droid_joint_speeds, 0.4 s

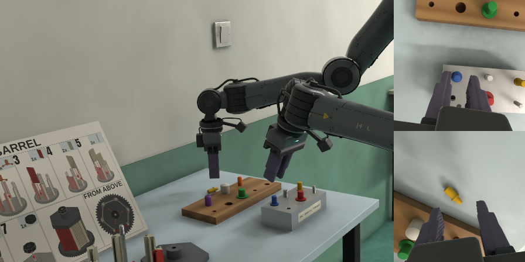R joints 33 -2 -1 53 -6 -86 -4, 609 -201 61, 0 3 -100, 21 -98 -3, 45. L joints 2 6 -27 108 -51 -80 49, 412 12 125, 34 -22 -91, -53 -84 0, 23. Torso joints 547. Base. Camera 289 1142 490, 26 -94 -21, -97 -25 -7

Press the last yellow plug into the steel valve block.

[-0.03, 0.08, -0.01, 0.07, -0.61, -0.04, -0.68, 0.52, 0.00, 0.00, 0.00, 0.00, 0.00, 0.00, 0.00, 0.76, 0.000, 0.000, 0.000, 0.000]
